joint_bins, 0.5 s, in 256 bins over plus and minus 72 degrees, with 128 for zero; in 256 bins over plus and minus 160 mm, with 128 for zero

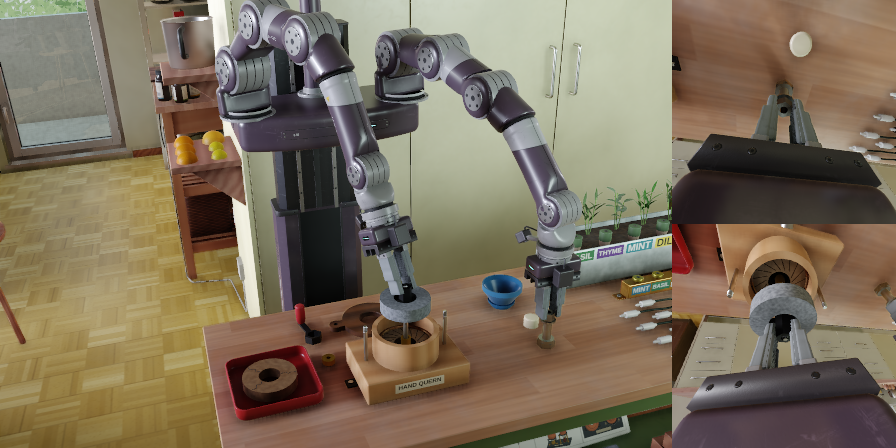R joints -22 48 36 69 1 3 -1, 549 13 195, 38 16 -91, -38 92 0, 21. L joints 15 87 10 42 0 42 -13, 559 321 83, -1 0 -100, -2 100 0, 21. Torso joints 912. Base. Camera 1555 -348 807, -89 21 -41, 25 97 -5

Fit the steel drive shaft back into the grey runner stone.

128 147 127 115 128 122 128 0 128 128 128 128 128 128 128 0 128 128 128 128
